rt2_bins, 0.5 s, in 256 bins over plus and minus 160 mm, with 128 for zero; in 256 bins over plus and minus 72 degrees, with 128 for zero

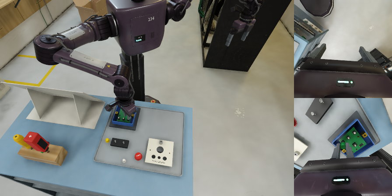R 418 -247 77, 0 0 -100, -96 -28 0, 17. L 366 464 292, 0 0 -100, 0 100 0, 110. Base. Camera 900 -367 822, -57 28 -78, 45 89 -1

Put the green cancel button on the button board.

0 128 128 113 128 128 128 255 128 128 128 128 128 128 0 128 128 128
